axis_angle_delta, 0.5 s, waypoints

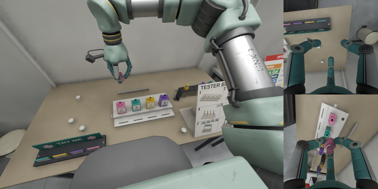R 472 5 1120, 0 -1 -100, 98 -18 0, 24, tips 0 -21 146, 16 9 146, -18 10 146. L 335 461 1099, -1 0 -100, -42 91 0, 58, tips 0 37 147, 32 -18 146, -33 -18 147. Base. Head -12 48. Camera 103 -13 1400, 66 -14 -74, -21 -98 0

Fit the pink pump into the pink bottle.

right position: -0.3 3.1 -6.3; rotation: 0.06 0.00 1.00 10.4; gripper: 0.9; thumb: 0.0 1.3 -0.5; index: -1.6 -0.9 -0.9; middle: 1.6 -1.0 -0.9
left position: 0.0 -0.1 0.0; gripper: 5.8; thumb: 0.0 0.0 -0.1; index: 0.1 0.1 0.0; middle: -0.1 0.0 0.0
base: 0.0 0.0 0.0
